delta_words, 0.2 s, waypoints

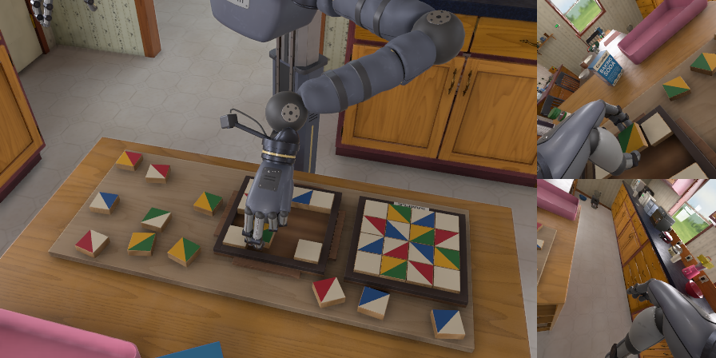R -463 490 1103, 0 100 0, -75 0 -66, 96, tips 15 -12 123, 21 106 124, 4 106 125, -13 107 122, -28 104 102. L -16 686 609, 0 100 0, 29 0 96, 40, tips 15 -19 124, 24 -74 125, 6 -74 125, -10 -43 56, -22 -42 51. Base. Camera 754, 0 68 74, 100 0 0

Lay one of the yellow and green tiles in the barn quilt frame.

R right 0 L right 1 down 3 ccw 2 close 15t500489498i499506499m500506499r500500501l500500500 B500500500
